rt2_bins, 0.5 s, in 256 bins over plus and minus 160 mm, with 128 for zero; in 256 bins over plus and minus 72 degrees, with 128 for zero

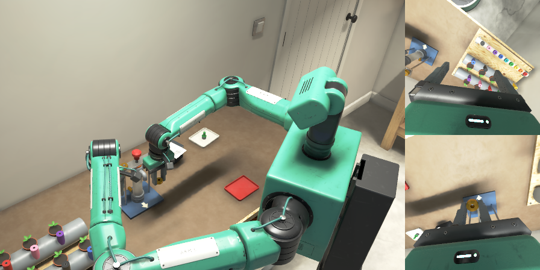R 579 -61 202, -1 -2 -100, 45 89 -2, 28. L 584 242 351, 0 0 -100, 0 100 0, 110. Base. Camera 14 989 1346, 28 -74 -61, -91 -41 7

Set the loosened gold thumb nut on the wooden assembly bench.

0 95 157 51 128 127 43 255 128 128 128 128 128 128 0 128 128 128
